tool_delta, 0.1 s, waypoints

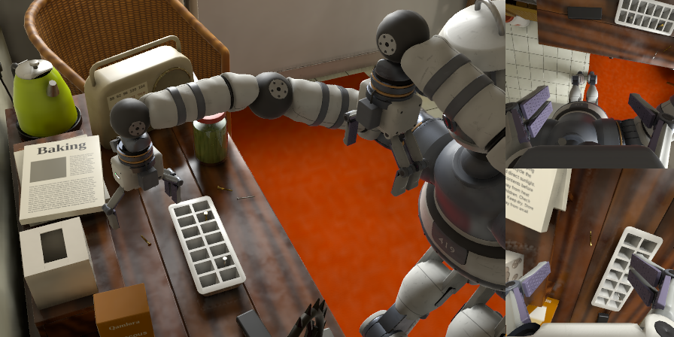R -208 817 771, -1 100 0, 78 1 62, 120. L 202 601 672, 0 100 0, -52 0 85, 120. Camera 930, 1 67 74, 100 -1 0

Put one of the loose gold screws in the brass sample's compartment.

R501500519499501500460 L500500500
